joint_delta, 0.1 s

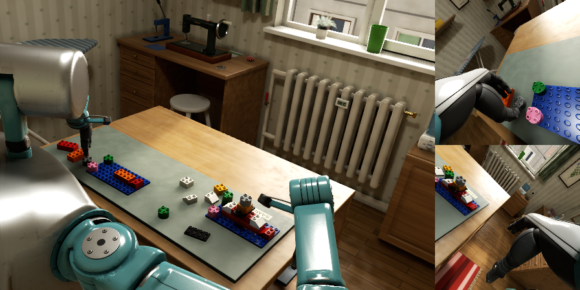R joints 116 87 -92 119 -103 70 -146, 480 -403 163, 0 0 -100, 100 0 0, 96, tips 15 -12 123, 21 106 124, 4 106 125. L joints 91 68 -82 119 50 -97 99, 505 380 79, 1 -1 -100, -63 -78 0, 37, tips 15 -21 124, 22 -73 125, 4 -73 126. Torso joints 234. Camera -209 -617 750, 73 50 -47, 61 -79 9

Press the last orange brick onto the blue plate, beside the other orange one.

L498478506461504445557501t500500500i500500500m500500500
